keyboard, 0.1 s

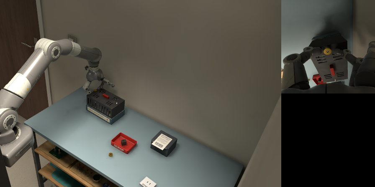R -203 1133 1575, 4 100 3, 78 -5 63, 35, tips 0 -31 158, 30 123 158, 0 28 160, -30 123 158. Base. Camera 1272, 5 58 81, 100 -9 0

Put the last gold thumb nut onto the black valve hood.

> r11 w1
